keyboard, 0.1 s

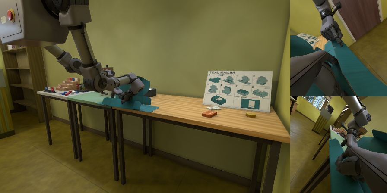R -153 299 1099, -16 96 23, -57 -28 77, 0, tips 33 78 95, 24 84 126, 5 40 64, -11 37 58, -27 37 55. L -237 315 1229, 5 100 5, -88 2 48, 96, tips 15 8 123, 25 -98 127, 5 -107 126, -16 -106 122, -40 -102 103. Base. Camera 1110, 0 21 98, 100 2 0

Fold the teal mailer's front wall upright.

R> a6 r3 s10 i2 e1 j1 index 0 3 0 L> x15
